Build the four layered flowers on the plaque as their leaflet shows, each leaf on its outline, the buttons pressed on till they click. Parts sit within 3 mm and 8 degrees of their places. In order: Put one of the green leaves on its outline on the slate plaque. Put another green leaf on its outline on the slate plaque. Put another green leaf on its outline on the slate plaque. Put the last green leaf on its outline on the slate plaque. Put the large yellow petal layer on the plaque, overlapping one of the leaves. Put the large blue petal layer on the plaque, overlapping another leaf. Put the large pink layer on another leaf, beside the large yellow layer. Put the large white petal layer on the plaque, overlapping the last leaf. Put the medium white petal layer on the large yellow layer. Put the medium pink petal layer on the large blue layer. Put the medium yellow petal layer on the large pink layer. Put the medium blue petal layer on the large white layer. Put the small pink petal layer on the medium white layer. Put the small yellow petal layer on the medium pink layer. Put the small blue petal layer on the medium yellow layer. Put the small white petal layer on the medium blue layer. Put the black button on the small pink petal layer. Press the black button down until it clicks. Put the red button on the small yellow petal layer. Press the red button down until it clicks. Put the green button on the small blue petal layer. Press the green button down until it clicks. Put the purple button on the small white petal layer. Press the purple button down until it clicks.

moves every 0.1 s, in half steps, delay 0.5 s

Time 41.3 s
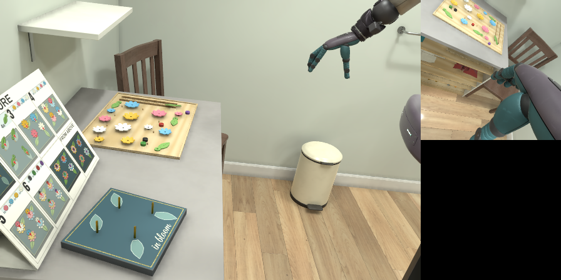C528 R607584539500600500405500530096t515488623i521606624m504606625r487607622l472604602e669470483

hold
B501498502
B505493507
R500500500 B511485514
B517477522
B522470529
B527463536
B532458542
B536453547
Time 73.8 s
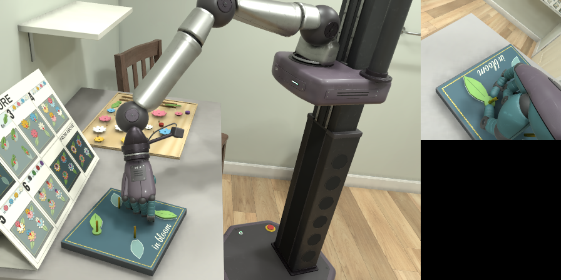C528 R481649420516598508515506401006t517532607i518560608m506545563r490543556l478542551e508537491

Rm500499507r500499506
Rm500500505r500499505
R502490503r500499505l500501503
R502476503m500501502r500500502
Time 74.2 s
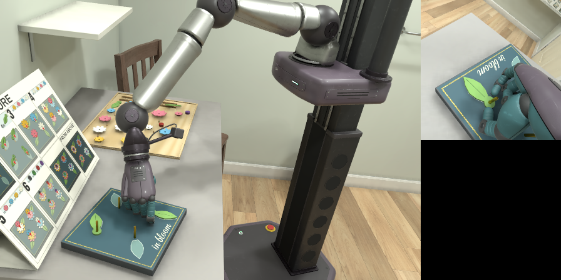C528 R481649420516598508515506401015t517526607i517567607m506544566r490542558l478540552e508537491

R501454504t500498500i500501500r500500502l500500502
R497428510500502500500l500500501
R491420532498508501500
R481430564498514501500l501500501
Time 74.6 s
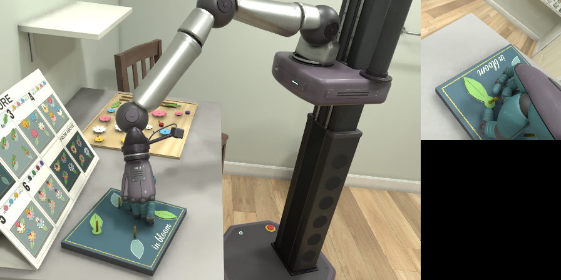C528 R481648420516598508515506401014t517526607i517568608m506543573r490540565l478540557e508537491

R470452600498520501500
R461472625498526501500e488444590
R457484638498530504500l500499501
R456492644498532504500
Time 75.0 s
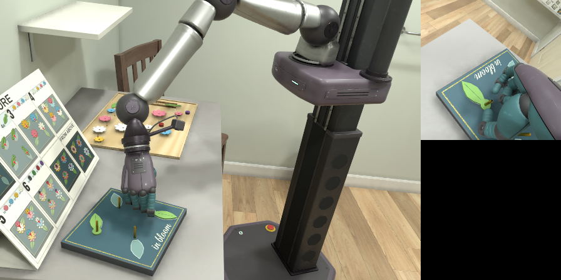C528 R480638422516598508513506401017t517525607i517569608m506544574r490541566l478540558e508529493

R457500645498532504500
R458508647500534503500
R455512647501534504500
R455512647501536504500
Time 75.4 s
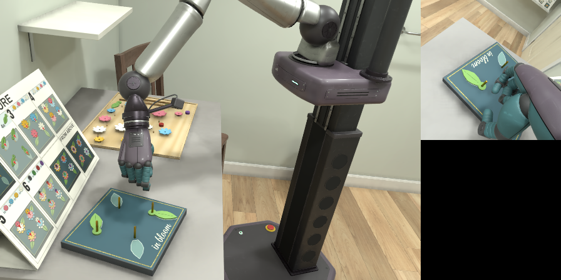C528 R475634437516599505502505400017t517524607i517569608m506544574r490541566l479540559e507519507

R455512647501536504500
R457510645499538506500e510496596
R457510645499538506500e513500593
R457508645501538504500
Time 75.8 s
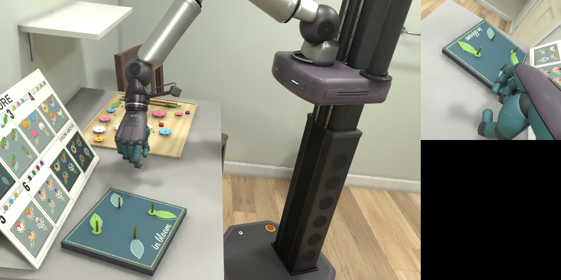C528 R467635462514599501481504402017t517524607i517569608m506544574r490541566l479539560e505516524

R457508645501538504500
R457508645502538506500
R457510645502540506500
R456510644502540506500
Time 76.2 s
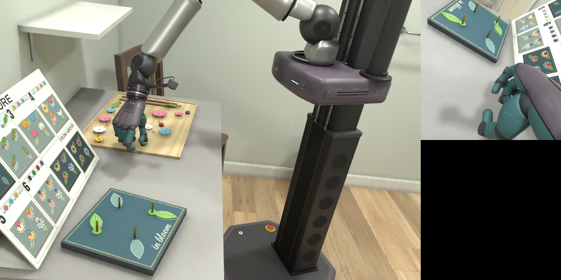C528 R460637482512599499464503407017t517524607i517569608m506544574r490541566l479539560e506515540

R456510644501540504500
R456510644504538505500
R456508644504538505500
R456508644504538505500
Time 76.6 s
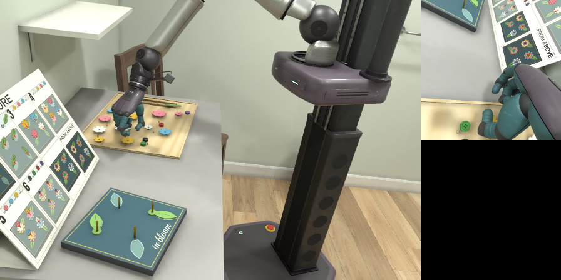C528 R453638504508600497446502416017t517524607i517569608m506544574r490541566l479539560e509516554

R457510643504536505500e513522540
R456510644504536505500e511524534
R456508644504536505500e506528528
R457508643502534503500
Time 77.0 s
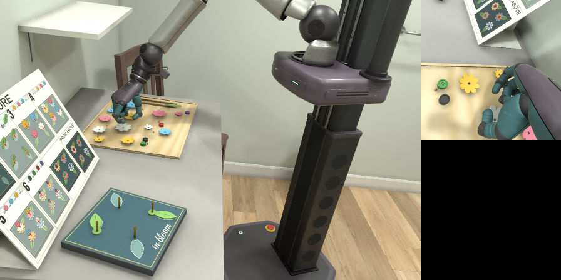C528 R446640527505600497429502430017t517524607i517569608m506544574r490541566l479539560e513519564

R457506643502534503500
R457504643504532505500
R459506634504530505500
R462506622502526503500
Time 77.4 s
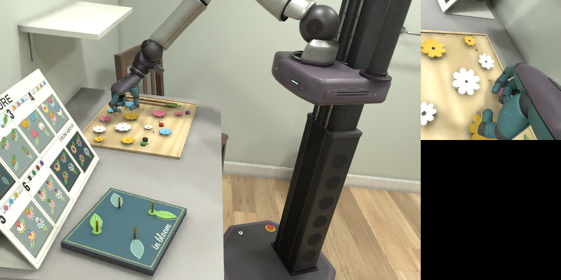C528 R438642549503600497417501445017t517524607i517569608m506544574r490541566l479539560e515522570

R471510597504520502500
R481512567503514500500
R490510540
R494508519501504502500
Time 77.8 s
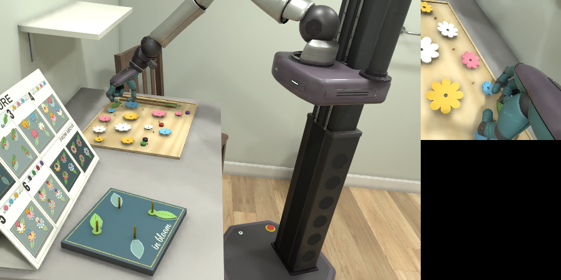C528 R431643571501600498408500460017t517524607i517569608m506544574r490541566l479539560e515528574

hold
hold
hold
hold
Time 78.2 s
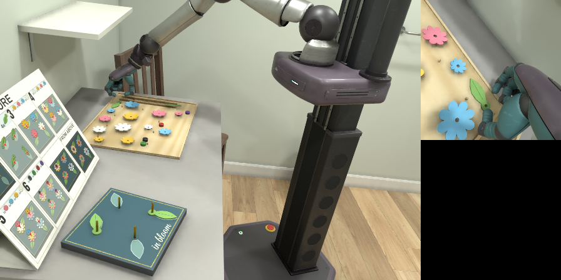C528 R427645584500600499405500469017t517524607i517569608m506544574r490541566l479539560e514534575

hold
hold
R505498496
hold
hold
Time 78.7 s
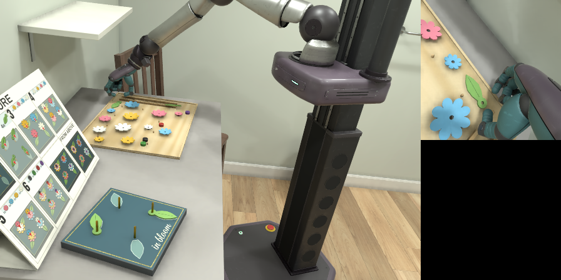C528 R426646585500600499405500470017t517524607i517569608m506544574r490541566l479539560e514536575

R503496498
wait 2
R502498499
R502500499
R502510499500502500500
R502520499
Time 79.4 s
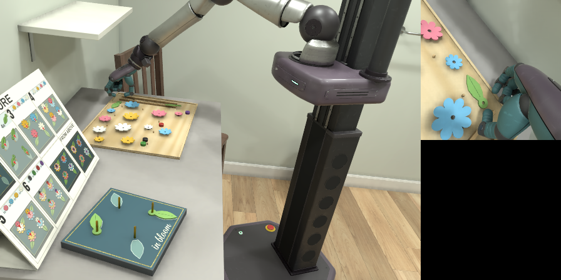C528 R427645585500600500405500470017t517524607i517569608m506544574r490541566l479539560e514535575

R502530499
R502532499
R502528499
R502520499503500500500
hold
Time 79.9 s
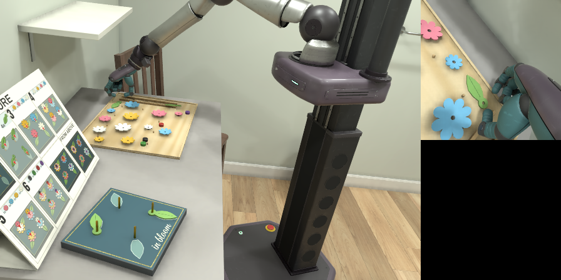C528 R426647585500600499405500470017t517524607i517569608m506544574r490541566l479539560e514536575

R503504498
hold
Rt500506500i500495500
hold
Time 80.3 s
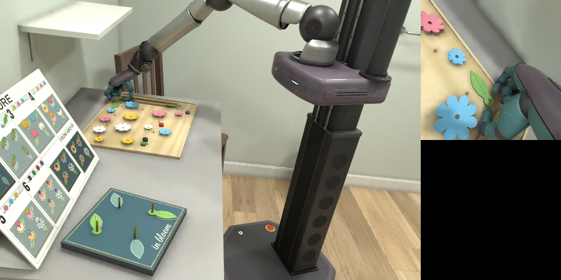C528 R426652585500600500404500471017t517524607i517569608m506544574r490541566l479539560e514541575

Ri501495500
Ri501495500
Ri501495500
R503500500498500501500t499501500i500495500
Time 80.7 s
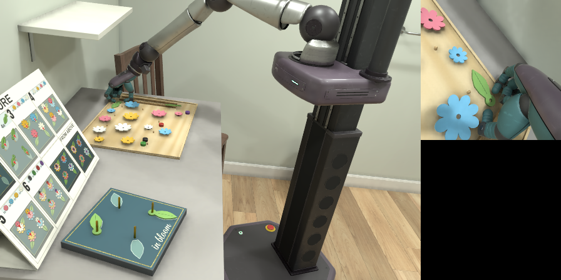C528 R426652585500600501404500471016t517525607i517568608m506544574r490541566l479539560e513541575

Rt499503500i500495500
Rt499500499i500498499
Rt500503498i501496498m500500499r500500498l500501498
Rm500500497r500500497l501500497
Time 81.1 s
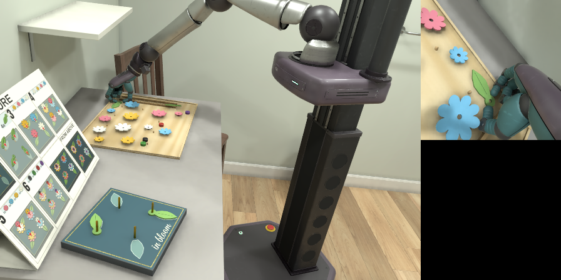C528 R426652585500600501404500471008t518530607i518561608m506544574r490541566l479539560e513541575

Rt501504498i501495498
R502500499t500504498m500500497r500500497l501500497
Rt500505498i501494497m500500497r500500497
Rt500505497i501493496m500500497l500501498
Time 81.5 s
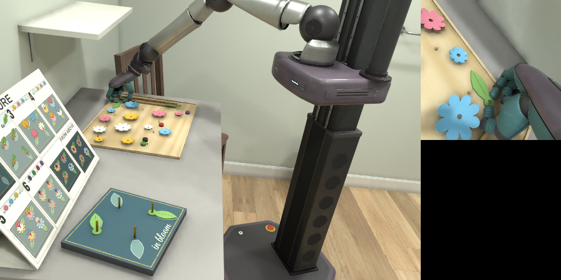C528 R426652585500600500404500471006t518530607i518559608m506544574r490541566l478539560e514541575

Rt500506497i501492496m500500497r500500497l500501498
hold
Rt501507496i502491495m500500497r500501497l500501498
hold
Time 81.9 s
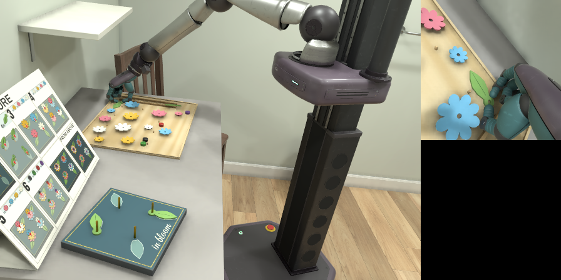C528 R427652585500600500404500471006t518531607i518560608m506544569r490540562l479539555e514541575

hold
R502486499m500501498r500501498l500501498
R505470494
R510452470500498500500t500506497i501492496m500501498
R518444441500496500500t500503498i500494498r499501499
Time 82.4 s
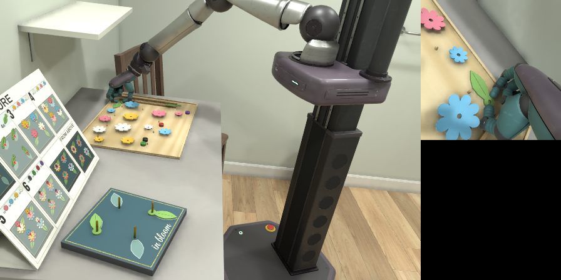C528 R427652585500600500404500471006t518531607i518560608m506544565r490541558l479541553e514541575

R526450405500492500500i500495498r499501500
R532466380500490500500i501495498m500499501l500500501e503428478
R536478362500488500500i501494497
R539486355500488500500i501495497r500500501
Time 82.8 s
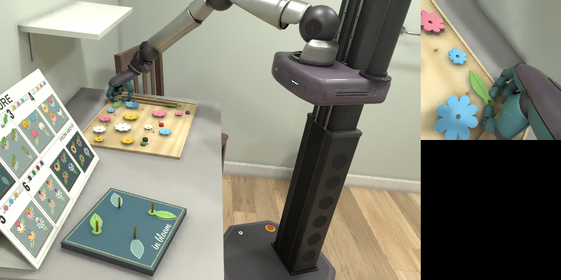C528 R427648583500600500404500470006t518531607i518560608m506545563r490542557l478542551e514538575

R539488353500488500500m500500501
R540490354499488498500
R539490353499488498500
R539488353499486498500i501494497
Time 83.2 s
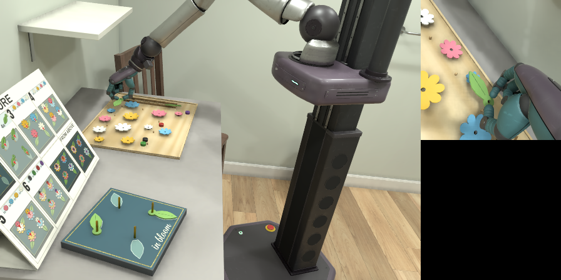C528 R431643568500600500406500466006t518531607i518560609m506544564r490543557l478542552e515526573

R539488353500486500500i501495498m500500499r500500499
R540488354500486500500
R539488353500486500500m500500501r500500501l501499500
R539490353500486500500i501495497m500500501r500500501
